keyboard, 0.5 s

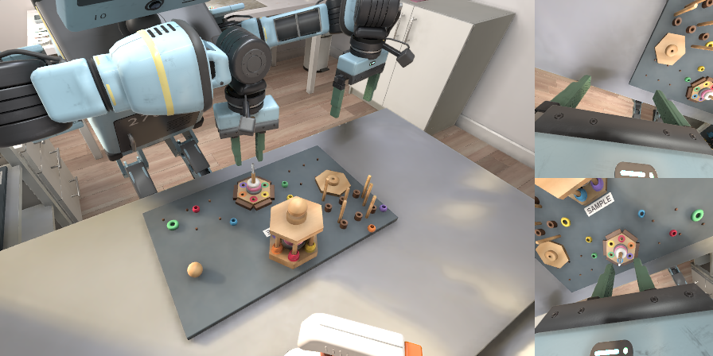R -37 397 460, 0 100 0, -95 0 -31, 34. L 205 368 623, 0 100 1, -78 0 -62, 110. Base. Camera 531, 0 71 71, 100 -1 0

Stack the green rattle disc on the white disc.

R> a87 f33 s48 x1
